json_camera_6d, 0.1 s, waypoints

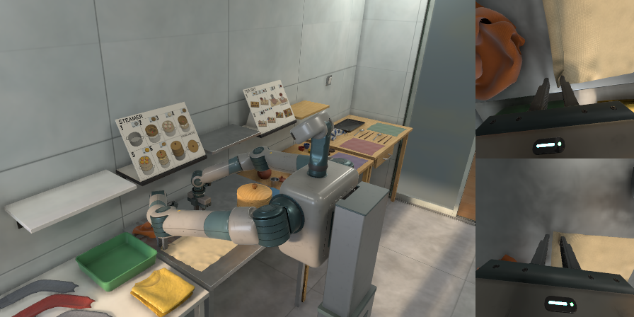R -201 339 1970, -1 92 40, 77 27 -58, 28. L -363 419 1792, -1 92 40, 77 26 -58, 28. Base. Camera 1126, 1 -92 -40
{"right": {"position": [-0.201, 0.339, 1.970], "rotation": [0.638, -0.302, 0.708, 0.770, 0.267, -0.580], "gripper": 0.028}, "left": {"position": [-0.363, 0.419, 1.792], "rotation": [0.639, -0.302, 0.708, 0.769, 0.261, -0.583], "gripper": 0.028}, "base": [0.000, 0.000, 0.000]}

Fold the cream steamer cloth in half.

{"right": {"position": [-0.204, 0.333, 1.972], "rotation": [0.638, -0.314, 0.703, 0.770, 0.269, -0.578], "gripper": 0.028}, "left": {"position": [-0.363, 0.419, 1.792], "rotation": [0.634, -0.300, 0.713, 0.773, 0.264, -0.576], "gripper": 0.028}, "base": [0.001, -0.001, 0.000]}
